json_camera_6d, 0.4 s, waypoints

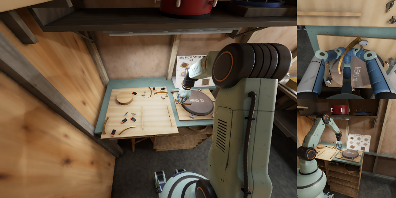R 248 20 765, -1 65 76, 42 -69 59, 4, tips 0 -12 147, 6 6 144, -7 6 144. Base. Head -5 50. Camera 707, 0 -64 -77
{"arm": {"position": [0.248, 0.020, 0.765], "rotation": [-0.907, -0.327, 0.265, 0.421, -0.686, 0.593], "gripper": 0.004, "thumb": [0.000, -0.012, 0.147], "index": [0.006, 0.006, 0.144], "middle": [-0.007, 0.006, 0.144]}, "base": [0.000, 0.000, 0.000], "head": [-0.088, 0.872]}

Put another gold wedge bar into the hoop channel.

{"arm": {"position": [0.329, 0.058, 0.756], "rotation": [-0.817, -0.439, 0.373, 0.576, -0.617, 0.535], "gripper": 0.000, "thumb": [0.000, -0.003, 0.142], "index": [0.001, 0.000, 0.140], "middle": [-0.001, 0.000, 0.140]}, "base": [0.000, 0.000, 0.000], "head": [-0.086, 0.872]}
